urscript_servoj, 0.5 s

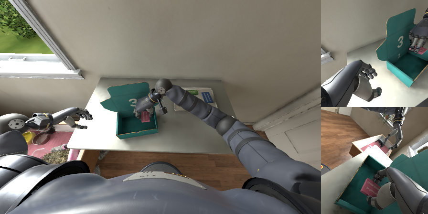R joints 48 9 -63 95 68 -77 -33, 402 116 958, 0 0 -100, -23 97 0, 39, tips 16 18 124, 24 73 125, 6 73 125, -10 42 56, -22 42 51. L joints -31 34 47 126 77 -81 -1, 323 392 994, -2 -40 -92, -100 4 0, 34, tips 15 -22 124, 21 -71 126, 4 -71 125, -12 -72 122, -27 -74 109. Torso joints 784. Base. Head 5 56. Camera 121 6 1483, 55 5 -83, 8 -100 0
servoj([0.8384, 0.1492, -1.0994, 1.6558, 1.1902, -1.3381, -0.5780]) # right
rq_move(150) # right
set_thumb([0.016, 0.018, 0.124]) # right
set_index([0.024, 0.073, 0.125]) # right
set_middle([0.006, 0.073, 0.125]) # right
set_ring([-0.010, 0.042, 0.056]) # right
set_little([-0.022, 0.042, 0.051]) # right
servoj([-0.5471, 0.5850, 0.8249, 2.2046, 1.3495, -1.4086, -0.0126]) # left
rq_move(166) # left
set_thumb([0.015, -0.022, 0.124]) # left
set_index([0.021, -0.071, 0.126]) # left
set_middle([0.004, -0.071, 0.125]) # left
set_ring([-0.012, -0.072, 0.122]) # left
set_little([-0.027, -0.074, 0.109]) # left
set_torso([0.784])
set_base([0.000, 0.000, 0.0000])
set_head([0.0835, 0.9839])

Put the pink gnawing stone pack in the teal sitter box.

servoj([0.7837, 0.1441, -1.1332, 1.5717, 1.1684, -1.2666, -0.6778]) # right
rq_move(189) # right
set_thumb([0.016, 0.036, 0.121]) # right
set_index([0.023, 0.063, 0.124]) # right
set_middle([0.006, 0.064, 0.123]) # right
set_ring([-0.011, 0.043, 0.056]) # right
set_little([-0.021, 0.041, 0.052]) # right
set_thumb([0.015, -0.023, 0.124]) # left
set_ring([-0.012, -0.072, 0.123]) # left
set_little([-0.028, -0.074, 0.110]) # left
set_base([0.000, 0.000, -0.0001])
set_head([0.0851, 0.9832])
